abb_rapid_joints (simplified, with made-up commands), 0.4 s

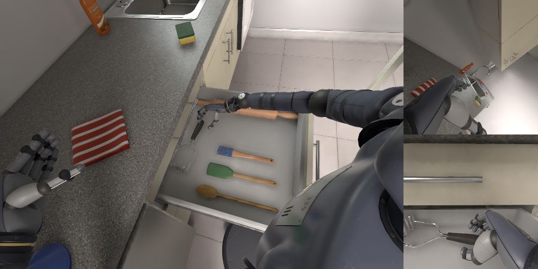R joints 35 30 -55 57 -51 27 133, 617 -126 67, 3 68 -73, 93 24 27, 45, tips 15 17 124, 21 77 125, 4 77 125, -13 78 122, -28 80 109. L joints 23 22 37 125 86 -83 65, 456 277 565, 20 -98 1, -98 -20 -4, 96, tips 15 12 123, 21 -106 124, 4 -106 125, -13 -107 122, -28 -104 102. Torso joints 742. Camera 150 148 839, 47 -24 -85, -64 -76 -13
T_ROB_R: MoveAbsJ [35.3,30.0,-54.7,56.7,-51.2,26.8,132.9], v10, fine, tool0;
T_ROB_R: g_MoveTo 45.2;
T_ROB_R: Set_thumb [15.1,16.8,124.1];
T_ROB_R: Set_index [20.8,77.0,125.4];
T_ROB_R: Set_middle [4.3,77.1,125.3];
T_ROB_R: Set_ring [-12.6,77.6,121.9];
T_ROB_R: Set_little [-27.7,79.6,109.2];
T_ROB_L: MoveAbsJ [23.0,22.2,36.9,125.2,85.7,-83.5,65.5], v10, fine, tool0;
T_ROB_L: g_MoveTo 96.0;
T_ROB_L: Set_thumb [15.0,12.0,123.1];
T_ROB_L: Set_index [21.1,-105.6,124.2];
T_ROB_L: Set_middle [4.0,-106.2,125.3];
T_ROB_L: Set_ring [-12.6,-106.9,121.5];
T_ROB_L: Set_little [-28.1,-104.4,102.2];
Set_torso [742.5];

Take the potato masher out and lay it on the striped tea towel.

T_ROB_R: MoveAbsJ [37.2,23.3,-55.1,50.0,-51.7,25.8,130.2], v150, fine, tool0;
T_ROB_R: g_MoveTo 45.4;
T_ROB_R: Set_thumb [15.3,16.6,124.1];
T_ROB_R: Set_index [20.7,77.1,125.4];
T_ROB_R: Set_middle [4.4,76.9,125.3];
T_ROB_R: Set_ring [-12.6,77.8,122.0];
T_ROB_R: Set_little [-27.7,79.8,109.2];
